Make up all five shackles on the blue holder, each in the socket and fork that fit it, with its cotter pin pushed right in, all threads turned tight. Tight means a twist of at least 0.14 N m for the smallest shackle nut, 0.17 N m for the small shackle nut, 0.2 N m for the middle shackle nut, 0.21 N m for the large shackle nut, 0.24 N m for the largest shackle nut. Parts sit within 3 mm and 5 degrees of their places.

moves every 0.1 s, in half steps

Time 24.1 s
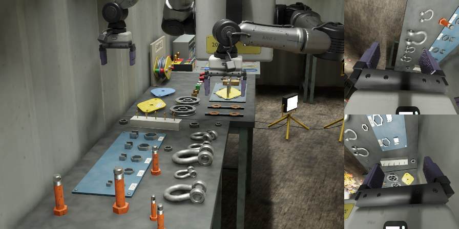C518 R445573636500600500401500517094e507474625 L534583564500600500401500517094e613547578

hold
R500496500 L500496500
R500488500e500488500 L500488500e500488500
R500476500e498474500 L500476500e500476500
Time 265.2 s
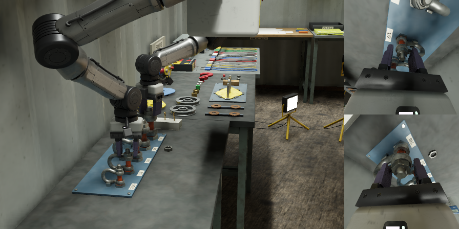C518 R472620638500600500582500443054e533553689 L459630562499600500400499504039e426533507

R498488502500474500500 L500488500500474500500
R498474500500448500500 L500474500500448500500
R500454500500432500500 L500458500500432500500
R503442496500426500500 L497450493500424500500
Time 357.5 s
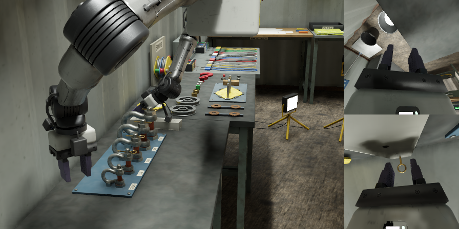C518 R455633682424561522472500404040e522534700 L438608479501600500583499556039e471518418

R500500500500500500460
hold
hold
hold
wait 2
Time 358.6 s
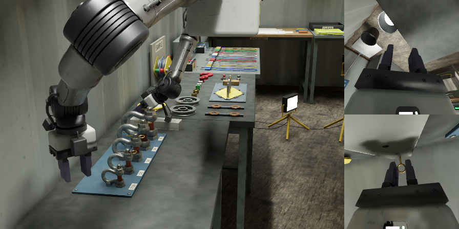C518 R455633681424561522472500404020e522534700 L438608479501600500583499556039e471518418

R500474500
R500456502
R500446500
R500440500
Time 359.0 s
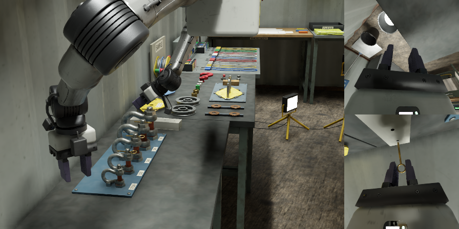C518 R455625681424561522472500404020e524529702 L438608479501600500583499556039e471518418

R500434498498500500500
R502420488494504501500
R504410470487510503500
R508426442474520505500
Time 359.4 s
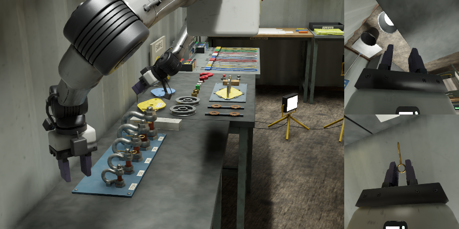C518 R456606677425562522467493406020e530518706 L438608479501600500583499556039e471518418

R511452417462530506500e494498501
R514484391449542510500e471534490
R518506373441550510500e458566477
R520518361434554511500e452586466
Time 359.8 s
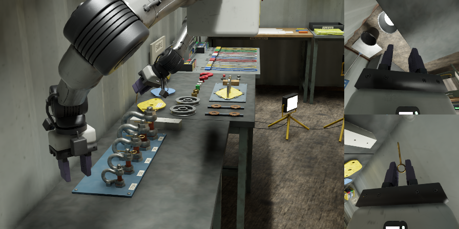C518 R459603654427565521442457430020e526524704 L438608479501600500583499556039e471518418

R521520359434556511500e456600454
R521518359436556511500e461610441
R521520359437556510500
R521518359439558510500
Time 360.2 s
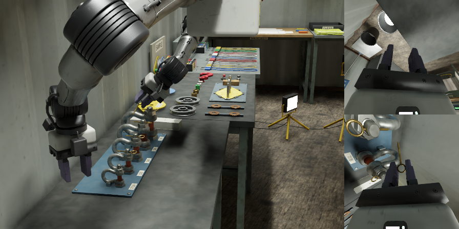C518 R463607624430569519429431485020e518547692 L438608479501600500583499556039e471518418

R521518359439558510500
R521518359439558510500e502612388
R520518361439560508500e513602378
R520518361441560508500e523594368
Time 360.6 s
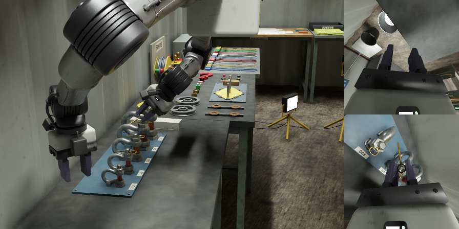C518 R468611594433572518441434546020e518571669 L438608479501600500583500556039e471518418

R522520362441560508500e535582360
R522518362441562508500e544570356
R520518361443564507500e549554351
R521518359443564507500e549538349
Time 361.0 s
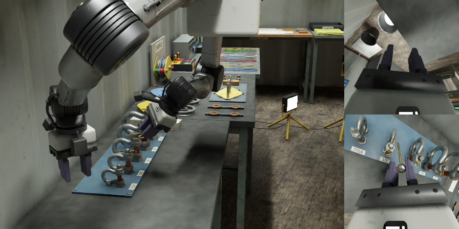C518 R472615565437576517476460589020e527586638 L438608479501600500583499556039e471518418

R520518361445562507500e550522353
R521522366447562508500e549510359
R519528379452556506500e542498376
R513552417466538505500e525494419
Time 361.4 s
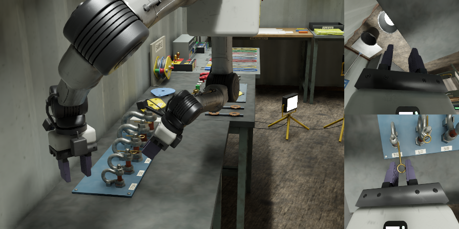C518 R476620538440579515519495598020e536588608 L438608479501600500583499556039e471518418

R504572460481520502500e506496460
R487562493
R470534506
R463514509
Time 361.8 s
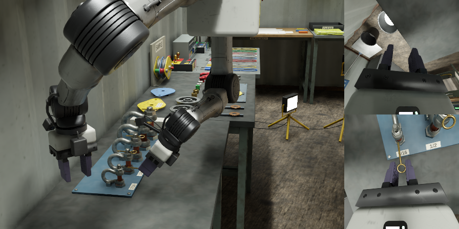C518 R472631536440579515524500597020e536588602 L438608479501600500583499556039e471518418

R469504510
R483500505
hold
hold
hold
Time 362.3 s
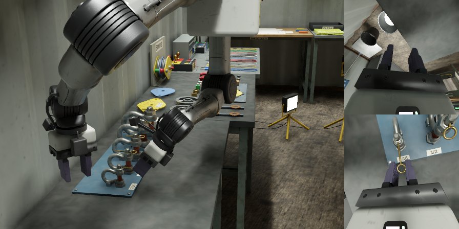C518 R469631536440579515524500597020e533588603 L438608479501600500583499556039e471518418

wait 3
R496500501
R491500502
R489500504
R489500502
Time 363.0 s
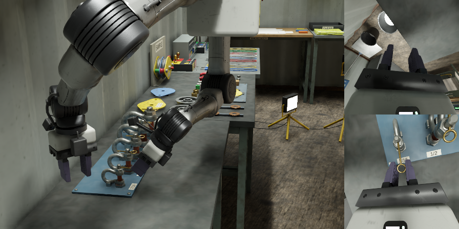C518 R468631537440579515524500597020e532588603 L438608479501600500583499556039e471518418

hold
R498500502
hold
hold
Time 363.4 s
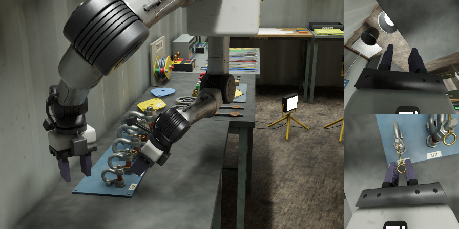C518 R467631537440579514524500597020e532588603 L438608479501600500583499556039e471518418

hold
R491500502
R483500505
R476498505
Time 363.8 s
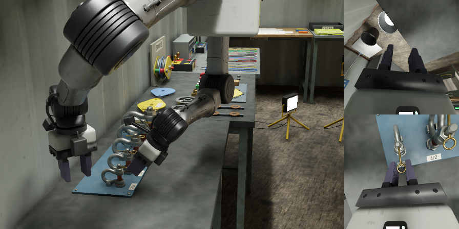C518 R465631538440579515524500597020e531588603 L438608479501600500583499556039e471518418

R476500505
R476500505
R476500505
R481498502
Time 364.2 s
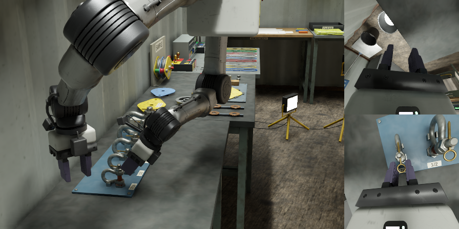C518 R460631539440579515524500597020e528588603 L438608479501600500583499556039e471518418

R489500502
R496500501
hold
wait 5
R500500500500500500514
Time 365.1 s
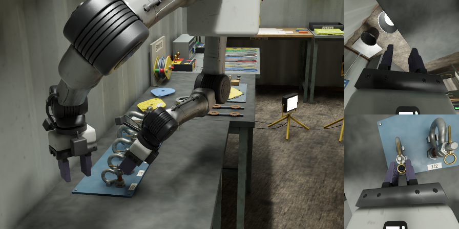C518 R459631539440579515524500597020e527588603 L438608479501600500583499556039e471518418

hold
hold
hold
hold
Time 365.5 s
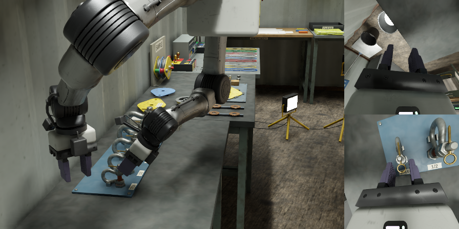C518 R459631539440579515524500597034e527588603 L438608479501600500583499556039e471518418

hold
R506492499e497500504
R517480497
R528460493
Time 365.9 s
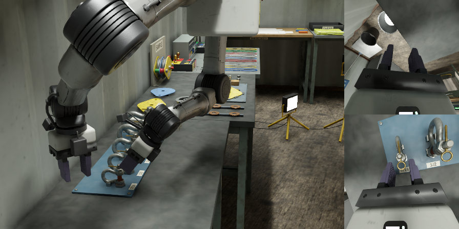C518 R461628539440579515524500597034e528588603 L438608479501600500583499556039e471518418

R541442490
R545424489
R545408491e524500493
R536414493e514500491
